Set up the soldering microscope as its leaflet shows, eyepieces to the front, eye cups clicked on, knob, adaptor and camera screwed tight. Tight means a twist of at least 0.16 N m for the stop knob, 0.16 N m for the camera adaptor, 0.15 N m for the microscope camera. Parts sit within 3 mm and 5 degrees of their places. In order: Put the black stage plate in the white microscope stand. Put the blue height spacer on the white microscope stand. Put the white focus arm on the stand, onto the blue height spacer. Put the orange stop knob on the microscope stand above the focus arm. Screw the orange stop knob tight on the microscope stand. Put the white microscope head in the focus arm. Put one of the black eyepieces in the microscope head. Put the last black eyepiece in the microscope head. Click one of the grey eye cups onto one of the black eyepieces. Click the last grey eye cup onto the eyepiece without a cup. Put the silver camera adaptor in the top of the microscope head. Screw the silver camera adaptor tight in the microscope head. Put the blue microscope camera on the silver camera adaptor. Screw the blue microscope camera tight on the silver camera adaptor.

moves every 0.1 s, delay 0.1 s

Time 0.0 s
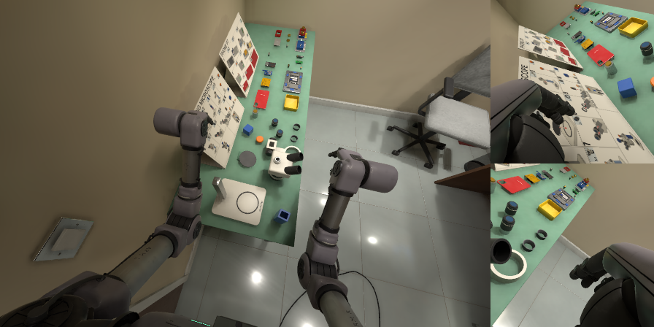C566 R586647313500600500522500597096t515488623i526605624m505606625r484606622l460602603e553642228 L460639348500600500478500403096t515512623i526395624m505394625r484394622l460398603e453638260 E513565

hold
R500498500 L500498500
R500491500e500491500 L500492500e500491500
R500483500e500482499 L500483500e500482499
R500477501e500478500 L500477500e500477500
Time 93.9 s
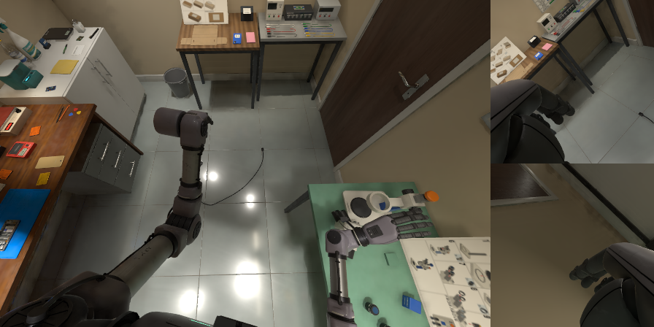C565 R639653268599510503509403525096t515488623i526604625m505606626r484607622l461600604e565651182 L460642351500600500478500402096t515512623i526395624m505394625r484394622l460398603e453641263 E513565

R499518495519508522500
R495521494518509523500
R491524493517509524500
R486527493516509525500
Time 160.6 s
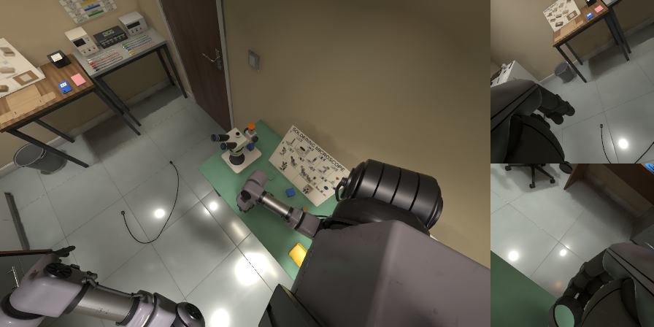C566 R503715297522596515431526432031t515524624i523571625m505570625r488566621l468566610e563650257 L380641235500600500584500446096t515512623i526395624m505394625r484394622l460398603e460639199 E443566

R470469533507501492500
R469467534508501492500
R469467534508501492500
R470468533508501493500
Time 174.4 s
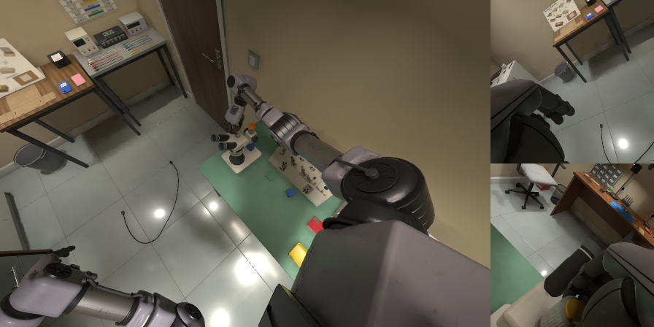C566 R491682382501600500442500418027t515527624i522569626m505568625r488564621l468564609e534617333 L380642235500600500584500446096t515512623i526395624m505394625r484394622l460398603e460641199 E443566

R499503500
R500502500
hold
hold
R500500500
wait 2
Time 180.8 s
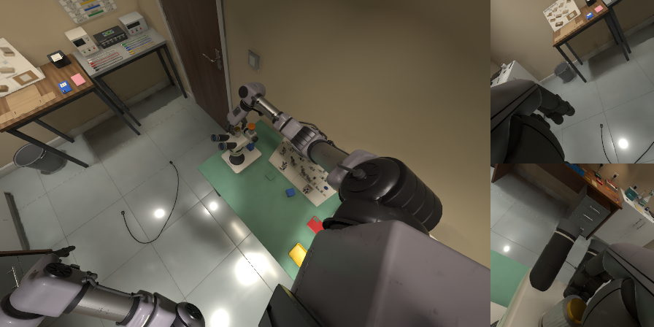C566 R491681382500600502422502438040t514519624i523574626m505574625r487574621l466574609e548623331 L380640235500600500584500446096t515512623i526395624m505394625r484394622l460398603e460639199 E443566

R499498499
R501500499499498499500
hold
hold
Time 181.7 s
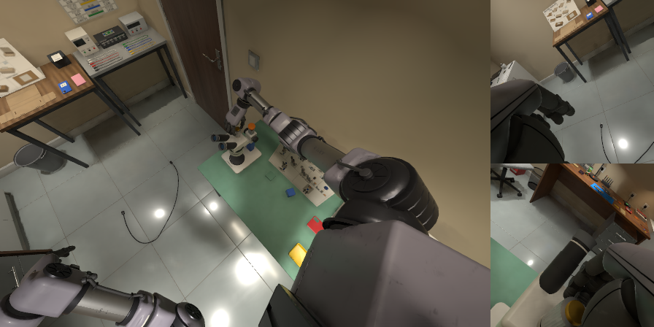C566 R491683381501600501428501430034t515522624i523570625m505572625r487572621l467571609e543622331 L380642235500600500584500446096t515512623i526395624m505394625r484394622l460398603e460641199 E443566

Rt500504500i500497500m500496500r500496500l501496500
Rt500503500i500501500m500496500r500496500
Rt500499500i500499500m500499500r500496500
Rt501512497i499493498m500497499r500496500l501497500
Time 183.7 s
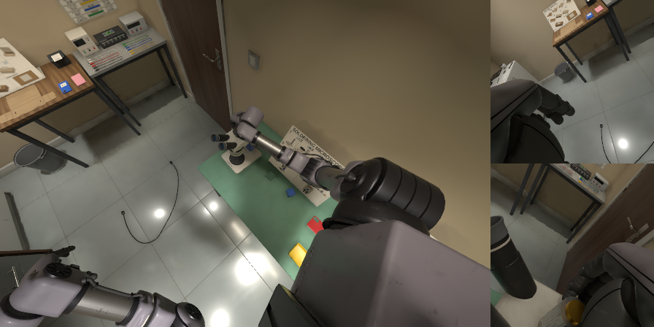C566 R491683381500600500461500592027t515526624i522568625m505568625r488562621l468563609e560645304 L380642235500600500584500446096t515512623i526395624m505394625r484394622l460398603e460641199 E443566

R500502500501551499500t503521493i499488496
R500502500501552499500t503520494i499489497m500494498
R500502500501552499500t503519494
R501502500500552499500t504521494
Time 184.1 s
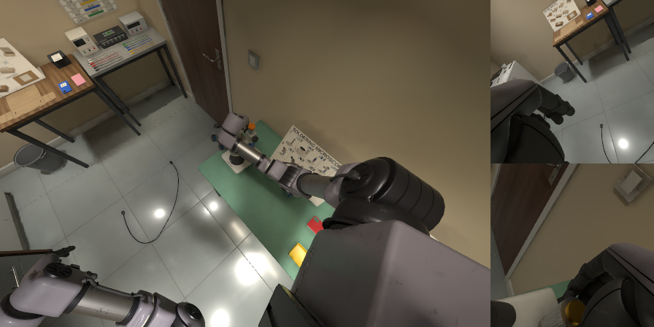C566 R490683381500600501535499594027t514526624i522568625m505568625r488562621l468563609e539645300 L380642235500600500584500446096t515512623i526395624m505394625r484394622l460398603e460641199 E443566

R500502499500552499500i499488497
R500502500500551499500
R500502500500551499500
R500501499500547499500
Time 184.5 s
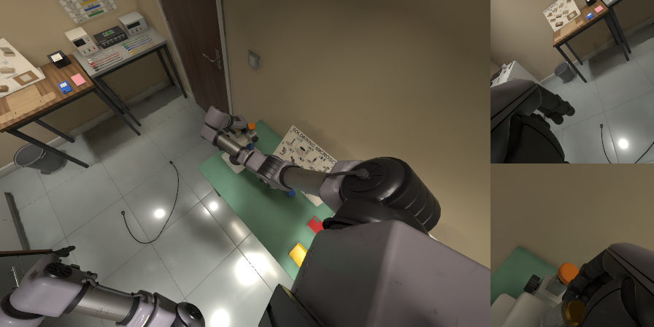C566 R490683382500600501590500543027t514526624i522568625m505568625r488562621l468563609e520634307 L380642235500600500584500446096t515512623i526395624m505394625r484394622l460398603e460641199 E443566

R501501499500540499500
R501501499499529500500
R501501499499514500500
hold
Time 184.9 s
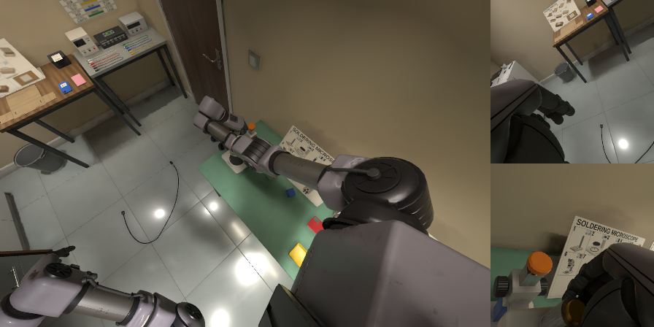C566 R491683382501600501600499502027t515526624i522568625m505568625r488562621l468563609e511623315 L380642236500600500584500446096t515512623i526395624m505394625r484394622l460398603e460641199 E443566

hold
hold
R501500499500499500500t502510498i499494499m500497500
R501500499500498500500t499500500i500499500m500499500
R501500500500496500500t500499500i500501500m500501500r500501500l500501500
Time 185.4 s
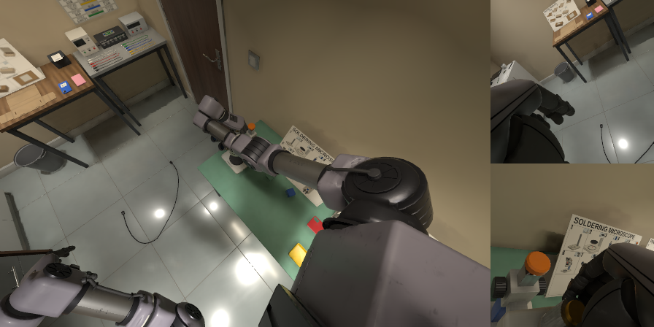C566 R491683381501600501600499503028t515526624i522568625m505568625r488562621l468563609e512623314 L380642235500600500584500446096t515512623i526395624m505394625r484394622l460398603e460641199 E443566

R500500500499491500500
R500500500499475500500i500501500m500502500r500502500l500502500
R500501500500458500500t500500499i500501500m500502500r500502500l500502500
R501501498500450500500t500496500i500504500m500505500r500505500l499505500
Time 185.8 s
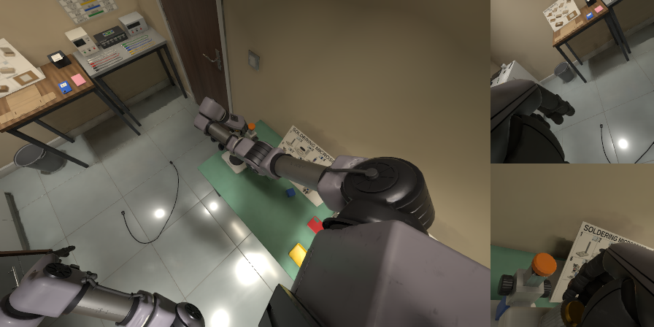C566 R491683382500600500595500530031t515524624i522570626m505570625r488564621l468565609e519633308 L380642236500600500584500446096t515512623i526395624m505394625r484394622l460398603e460641199 E443566

R501500499500450499500m500503500l499504500
R500499500500448499500l499503500
R500500501500449500500r500505500l499505500
R500500501500449501500r499506500l499505500
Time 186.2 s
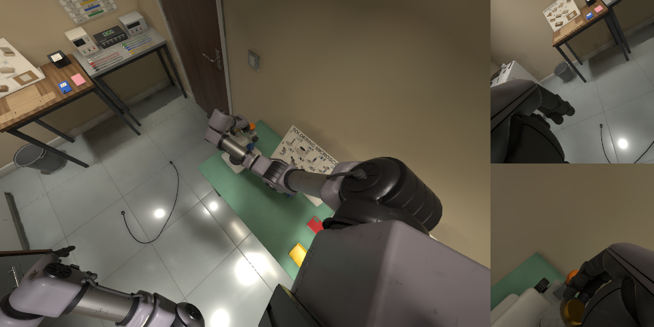C566 R490681381502600500549499587038t515520624i523573626m505573625r487568621l467569609e537642300 L380640235500600500584500446096t515512623i526395624m505394625r484394622l460398603e460639199 E443566

R501499501500448501500
R500499500500449501500m500501500
R500499500500448501500
R500499500500448501500
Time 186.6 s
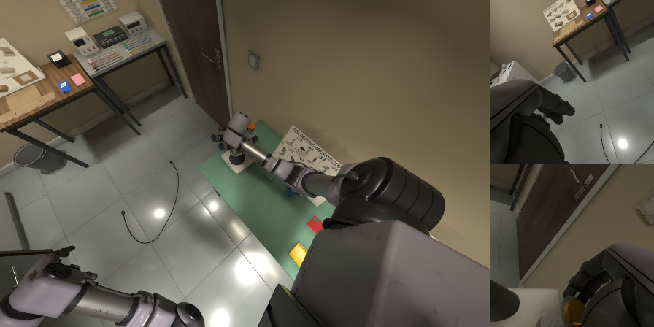C566 R490682381502600500474500597039t515520624i523573626m505574625r487574621l466574609e558643303 L380641235500600500584500446096t515512623i526395624m505394625r484394622l460398603e460639199 E443566

R500499501500450501500
R500499501499450500500
R500499501499450500500
R500498502499449501500
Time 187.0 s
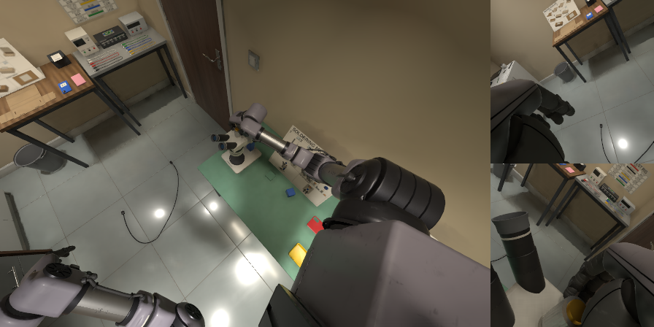C566 R490682381502600501415501552039t515520624i523573626m505574625r487574621l466574609e570635315 L380641235500600500584500446096t515512623i526395624m505394625r484394622l460398603e460639199 E443566

R500498501498448501500
R500498502498449500500
R499499501499450500500
R499499501499450500500
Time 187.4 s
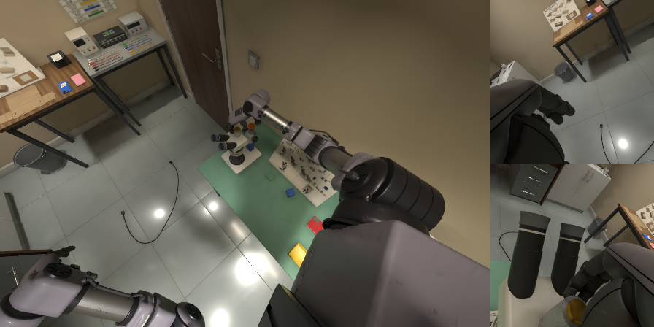C566 R491683382502600502402502479039t515520624i523573626m505574625r487574621l466574609e561629326 L380642235500600500584500446096t515512623i526395624m505394625r484394622l460398603e460641199 E443566

R499498501498452500500
R498497500498470500500
R499498498499488500500
hold
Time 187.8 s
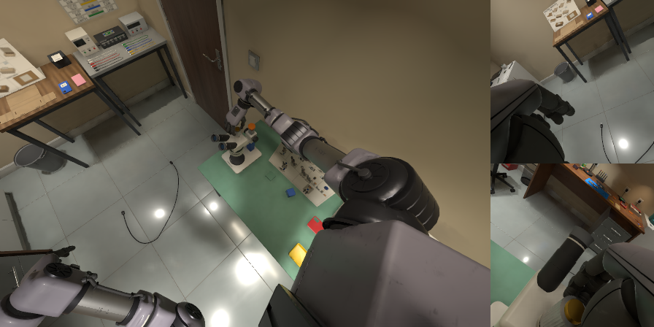C566 R491683382500600501428501431039t515520624i523573626m505574625r487574621l466574609e544623331 L380642236500600500584500446096t515512623i526395624m505394625r484394622l460398603e460641199 E443566

hold
R499499501
hold
Rt500503500i500496500m500497500r500497500l501496500
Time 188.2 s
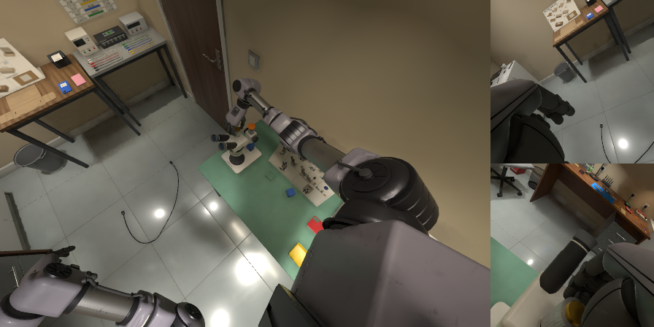C566 R491683381500600501428501430039t515520624i523573626m505574625r487574621l466574609e544623331 L380642235500600500584500446096t515512623i526395624m505394625r484394622l460398603e460641199 E443566

Rt500505500i499494500m500495500r500496500l501495500
Rm500495500r500496500l501495500
Rt500504500i500496500m500495500r500496500l501496500
Rt499500500i500498499m500501500r500495500l501497500
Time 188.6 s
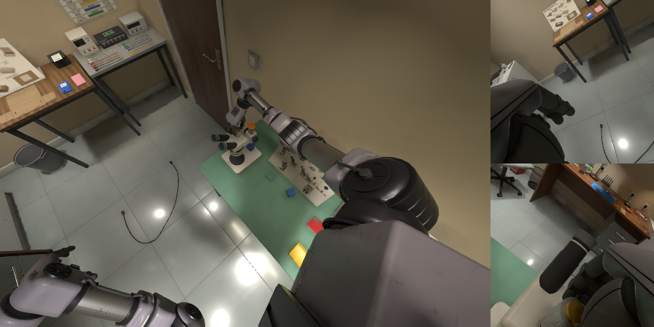C566 R491683381501600501428501430031t515523624i522569626m505569625r487570621l467569609e544623331 L380642235500600500584500446096t515512623i526395624m505394625r484394622l460398603e460641199 E443566

Rt500511498i499493498m500498499r501494500l501496500
Rt502522494i499487496m500495498
Rt503529490i499483495m500493498
R499500500500506500500t503528490m500493498
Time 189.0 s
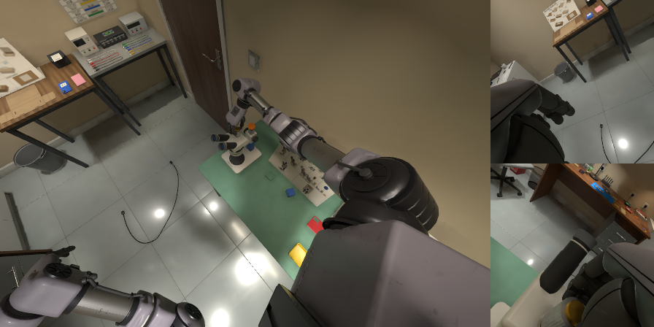C566 R490681382501600501428501430027t515526624i522568625m505568625r488564621l468565609e543621332 L380641235500600500584500446096t515512623i526395624m505394625r484394622l460398603e460639199 E443566

R499501501500517500500t503528490i498481494m500491497r500498500l500498500
R500502501500529500500
R500502500500541500500t504526491i498481495
R500502500501550501500t503523492i499484496m500492498
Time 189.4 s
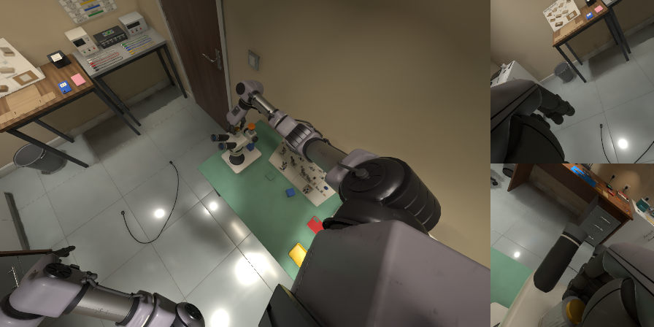C566 R490681382502600501410502456026t515527624i522568625m505568625r488562621l469563609e557626328 L380641235500600500584500446096t515512623i526395624m505394625r484394622l460398603e460639199 E443566

R500502500501552501500t503521493i499485496m500493498
R500502500501551501500t502518495i499487497m500494499
R500502500501551501500t502516496i499488497m500495499
R500502500501551501500t502515496i499489497m500496499
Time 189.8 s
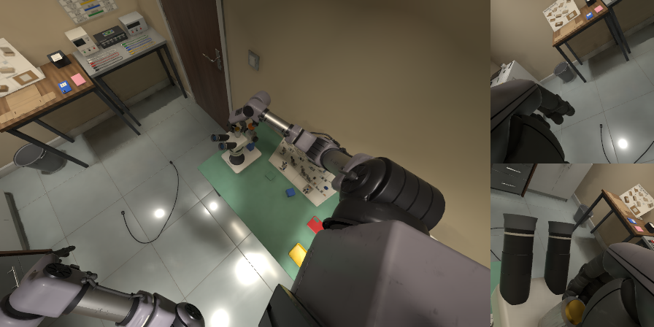C566 R490681382501600500404501530027t515526624i522568626m505568625r488562621l469563609e570634317 L380641235500600500584500446096t515512623i526395624m505394625r484394622l460398603e460639199 E443566

R500502500501552500500t502513497i499490498
R500502500501551500500t502513497i499491498m500497499
R500502500501552500500t502514497i499490498
R500502500501551499500t502515496
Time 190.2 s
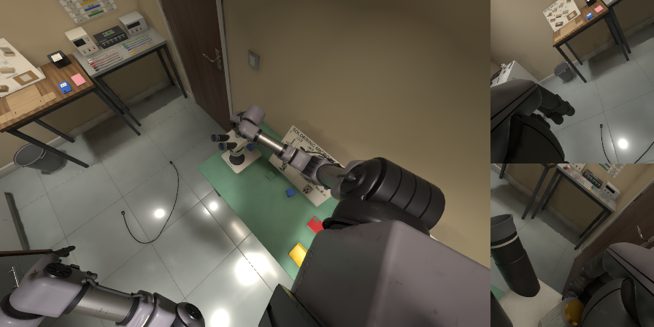C566 R491683381500600500453500588027t515525624i522568626m505568625r488562621l469563609e560645304 L380642235500600500584500446096t515512623i526395624m505394625r484394622l460398603e460641199 E443566

R500502500501551499500
R500502500501551499500
R500502500500552499500
R500502500500553499500
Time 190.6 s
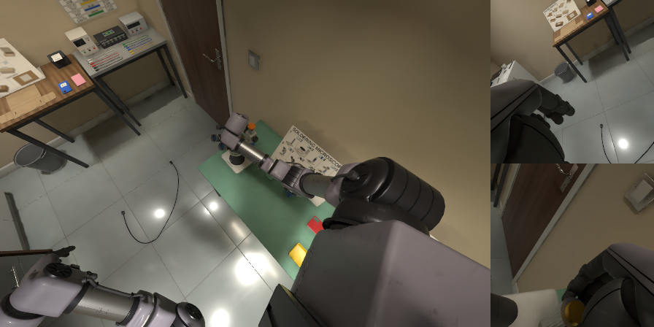C566 R490683382499600501525500597027t514525624i522567626m505568625r488562621l469563609e540645300 L380642235500600500584500446096t515512623i526395624m505394625r484394622l460398603e460641199 E443566

R500502500500552499500t504515496
R500502499500551499500
R500502499500551499500
R499501499500548499500t504516496i499490497m500496499
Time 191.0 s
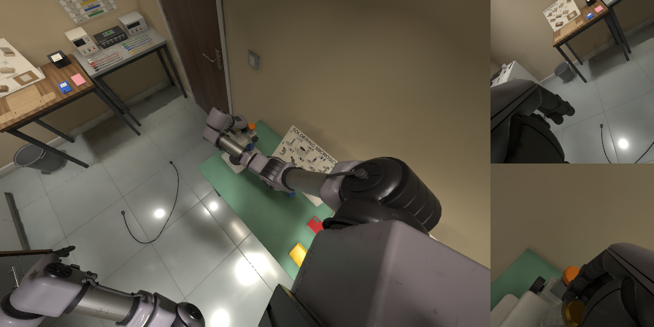C566 R490683382500600501586500551027t515525624i522567626m505568625r488562621l469563609e520634307 L380642235500600500584500446096t515512623i526395624m505394625r484394622l460398603e460641199 E443566

R500501499499541499500t504517496
R500501499499529500500i499489497
Rt504518496i499488497m500495499
R500501499500503500500t504518495
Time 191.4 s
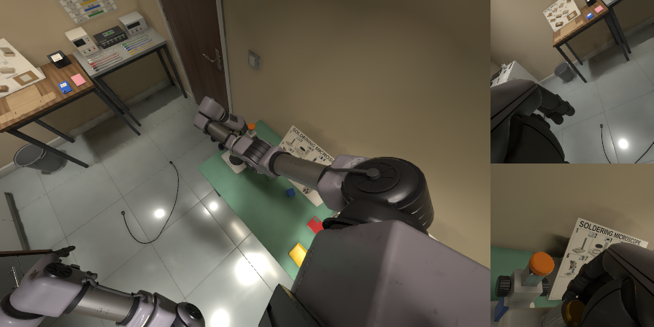C566 R490683382500600501600499503027t515526624i522568626m505568625r488562621l469563609e511623315 L380642236500600500584500446096t515512623i526395624m505394625r484394622l460398603e460641199 E443566

Rt503517495
Rt503516496i499488497
R500501499499499500500t502508498i499494498m500497499
R500500500499498500500t501500500i500499500m500499500
